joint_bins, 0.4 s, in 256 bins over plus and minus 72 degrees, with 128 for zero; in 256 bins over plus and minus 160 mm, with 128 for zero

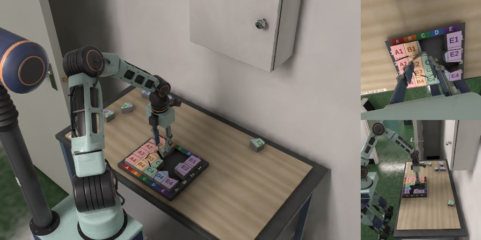R joints -51 42 -41 107 39 45 -13, 482 166 926, 1 1 -100, 4 -100 -1, 47. Torso joints 407. Base. Camera -397 -698 2094, 57 50 -65, 64 -77 -3

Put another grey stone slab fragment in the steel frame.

129 128 129 128 127 128 126 73 128 128 128 128
